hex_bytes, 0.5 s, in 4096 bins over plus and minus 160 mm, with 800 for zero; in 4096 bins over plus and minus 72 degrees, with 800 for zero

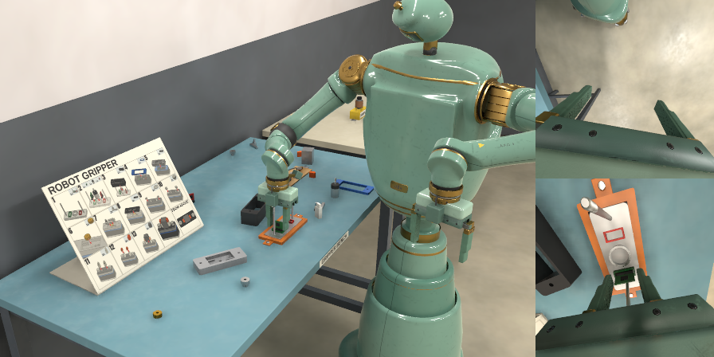R 16 809 1467, -1 100 -2, 86 0 -51, 42. L 369 659 1082, -1 100 0, 69 0 -72, 110. Base. Camera 845, -1 41 91, 100 2 0

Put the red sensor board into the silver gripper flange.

7FD8006578008008009EE800800800800800800000800800800
